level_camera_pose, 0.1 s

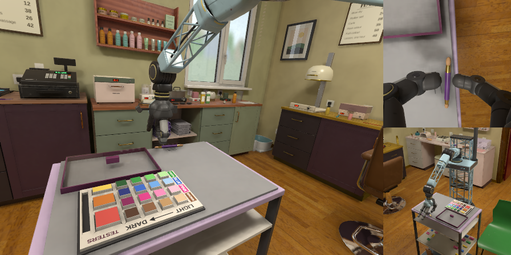R -110 283 723, 0 100 0, -37 0 93, 16, tips 0 -21 158, 30 124 157, 0 18 160, -30 124 157. Base. Camera 329, 2 28 96, 100 -8 0
R473571431500600500463500593016t500500500i500500500m500500500r500500500 B500500500

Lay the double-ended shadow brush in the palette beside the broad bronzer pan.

R473572432500600500462500592016t500499500m500499500r500501499
